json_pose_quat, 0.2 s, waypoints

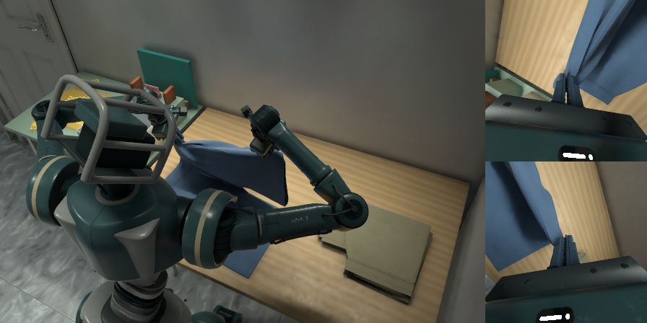R 415 -241 1086, 46 9 -88, 85 -35 41, 4. L 493 114 979, 31 -20 -93, -95 -5 -31, 5. Base. Camera -497 -535 1958, 66 28 -69, 33 -94 -6
{"right": {"position": [0.415, -0.241, 1.086], "rotation": [0.101, 0.790, 0.563, 0.219], "gripper": 0.004}, "left": {"position": [0.493, 0.114, 0.979], "rotation": [0.038, -0.702, 0.687, -0.186], "gripper": 0.005}, "base": [0.000, 0.000, 0.000]}

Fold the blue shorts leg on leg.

{"right": {"position": [0.416, -0.241, 1.086], "rotation": [0.104, 0.792, 0.562, 0.217], "gripper": 0.000}, "left": {"position": [0.494, 0.115, 0.979], "rotation": [0.039, -0.701, 0.687, -0.186], "gripper": 0.004}}
